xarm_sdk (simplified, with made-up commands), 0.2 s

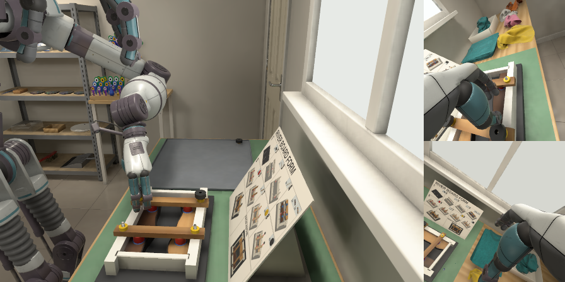R 498 -463 531, 0 0 -100, 100 0 0, 119, tips 21 -14 152, 30 130 154, 6 130 155. L 456 -166 112, -1 0 -100, -48 88 0, 38, tips 18 -30 152, 34 -89 155, 9 -89 155. Base. Camera 699 -873 561, -5 93 -36, 100 5 -1
right.set_servo_cartesian([498.4, -463.2, 530.6, -179.9, -0.1, 89.9])
right.set_gripper_position(850)
right.move_thumb(21.3, -13.6, 151.9)
right.move_index(29.9, 129.6, 153.6)
right.move_middle(5.7, 130.3, 154.5)
left.set_servo_cartesian([455.7, -166.1, 111.8, 179.8, -0.4, -151.4])
left.set_gripper_position(272)
left.move_thumb(18.4, -30.2, 152.4)
left.move_index(34.1, -88.8, 155.1)
left.move_middle(8.9, -88.8, 154.7)
base.move(0.0, 0.0, 0.0)

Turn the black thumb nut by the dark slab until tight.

right.set_servo_cartesian([497.6, -461.4, 532.3, -180.0, 0.0, 89.9])
left.set_servo_cartesian([435.5, -138.3, 111.8, 180.0, 0.1, -144.9])
left.set_gripper_position(285)
left.move_thumb(22.4, -28.2, 153.4)
left.move_index(34.1, -89.0, 154.6)
base.move(0.0, 0.1, 0.0)
